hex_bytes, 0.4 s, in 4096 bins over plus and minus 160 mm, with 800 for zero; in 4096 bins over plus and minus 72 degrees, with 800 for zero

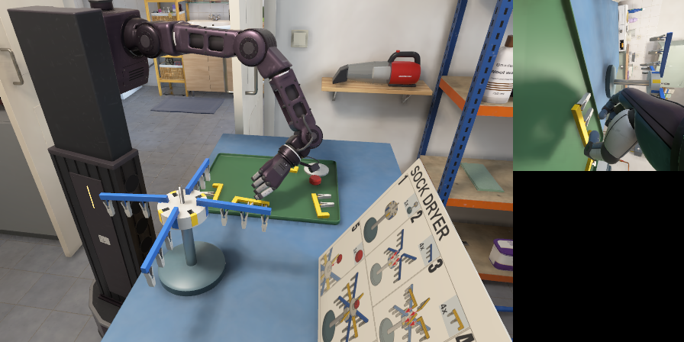R -5 520 749, -66 73 17, -28 -4 -96, 12, tips 14 22 90, 14 57 92, 6 36 63, -8 34 55, -18 33 50. Base. Camera 556, -1 52 86, 100 1 0

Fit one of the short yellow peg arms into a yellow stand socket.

8CB81690A800800800DA2800800800800800800800800800800800800800800800800800800
